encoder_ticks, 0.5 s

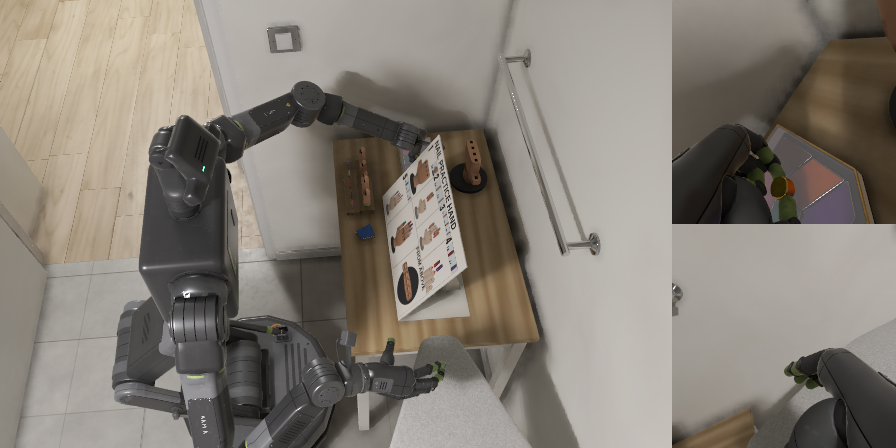R joints -1 47 14 137 -142 60 -93, 449 -283 293, 56 64 -52, 78 -62 8, 96, tips 15 -12 123, 21 106 124, 4 106 125, -13 107 122, -28 104 102. L joints 75 42 -101 53 50 -60 93, 597 490 25, -1 3 -100, -47 -88 -2, 6, tips 18 -31 107, 18 -61 108, 6 -45 63, -11 -43 56, -22 -42 51. Torso joints 290. Base. Camera 290 -790 1525, 2 57 -82, 99 -9 -5
2034,2580,2208,3606,436,2735,984,96,15,-12,123,21,106,124,4,106,125,-13,107,122,-28,104,102,2902,2531,899,2645,2622,1361,3103,6,18,-31,107,18,-61,108,6,-45,63,-11,-43,56,-22,-42,51,290,0,0,2048

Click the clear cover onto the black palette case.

2033,2579,2208,3606,436,2735,984,96,15,-12,123,21,106,124,4,106,125,-13,107,122,-28,104,102,2917,2570,911,2700,2620,1358,3113,0,19,-40,102,20,-49,102,6,-45,63,-11,-43,56,-22,-42,51,290,0,0,2048
